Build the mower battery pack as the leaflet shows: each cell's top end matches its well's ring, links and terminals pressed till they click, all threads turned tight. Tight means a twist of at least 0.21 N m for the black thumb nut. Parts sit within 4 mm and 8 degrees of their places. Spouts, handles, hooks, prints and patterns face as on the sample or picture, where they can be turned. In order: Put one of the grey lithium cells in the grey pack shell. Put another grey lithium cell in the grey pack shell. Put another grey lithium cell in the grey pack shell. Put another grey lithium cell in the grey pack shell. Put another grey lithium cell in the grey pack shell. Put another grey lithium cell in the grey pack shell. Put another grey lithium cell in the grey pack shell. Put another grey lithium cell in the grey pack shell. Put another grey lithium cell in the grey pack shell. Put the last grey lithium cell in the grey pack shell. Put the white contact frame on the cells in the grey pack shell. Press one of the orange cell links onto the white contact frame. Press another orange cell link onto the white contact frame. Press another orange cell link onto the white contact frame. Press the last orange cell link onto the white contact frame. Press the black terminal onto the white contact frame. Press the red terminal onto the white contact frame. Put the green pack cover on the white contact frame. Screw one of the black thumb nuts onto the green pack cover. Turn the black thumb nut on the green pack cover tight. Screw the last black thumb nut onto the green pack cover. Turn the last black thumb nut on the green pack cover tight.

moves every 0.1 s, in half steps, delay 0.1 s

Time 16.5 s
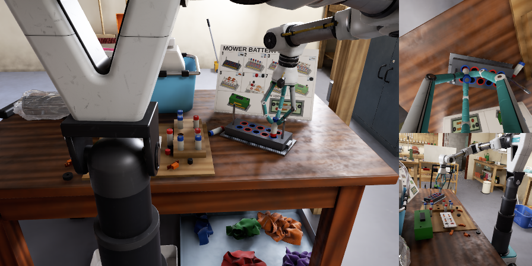C528 R567619499496600506440492580014t500490699i513508699m487509699e597516412

hold
R498500499
R498504499
R497508498
R498510496
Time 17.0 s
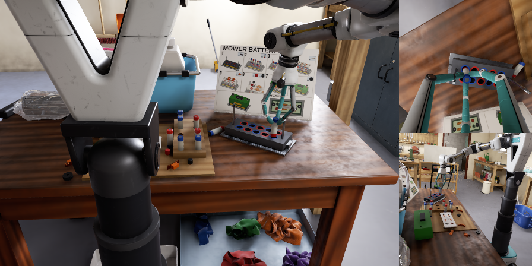C528 R567619499496600506440492580014t500490699i513509699m487509699e597516412

R498512496
R499512497
R498496499
Rt500515495m529488487
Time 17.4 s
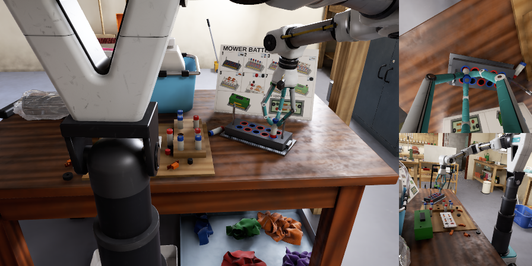C528 R567621499496600507440492580014t500490699i513509699m487509699e597516412

R497496498
hold
hold
hold
